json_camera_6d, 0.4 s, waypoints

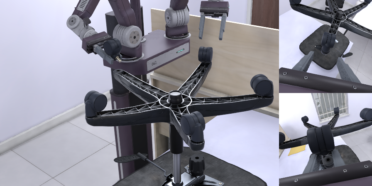R -96 -134 1557, 65 59 -48, -75 36 -56, 31. L 289 -231 1621, -17 97 -20, -94 -10 33, 70. Camera 1123, -6 -90 -44
{"right": {"position": [-0.096, -0.134, 1.557], "rotation": [0.160, -0.724, -0.671, -0.746, 0.357, -0.562], "gripper": 0.031}, "left": {"position": [0.289, -0.231, 1.621], "rotation": [-0.296, -0.241, -0.924, -0.940, -0.098, 0.327], "gripper": 0.070}}

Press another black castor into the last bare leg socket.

{"right": {"position": [-0.096, -0.129, 1.564], "rotation": [0.162, -0.724, -0.670, -0.740, 0.360, -0.568], "gripper": 0.000}, "left": {"position": [0.289, -0.231, 1.621], "rotation": [-0.296, -0.242, -0.924, -0.940, -0.098, 0.327], "gripper": 0.070}}
